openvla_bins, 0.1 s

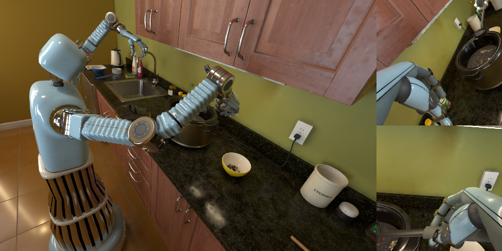R 143 -80 776, -49 44 75, 84 0 55, 12, tips 17 74 126, 25 105 127, 6 99 126, -11 96 122, -27 99 105. L -347 -478 1142, -13 85 52, -98 -17 3, 46, tips 16 -58 127, 25 -120 127, 6 -121 127, -11 -121 123, -27 -124 106. Camera 652, 13 -85 -52

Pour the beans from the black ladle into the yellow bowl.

129 129 126 128 129 129 0 128 128 128 128 128 128 128 128 128 128 128 128 128 128 128 128 128 128 128 128 128 107 128 128 128 128 128 128 128 128 128 128 128 128 128 128 128
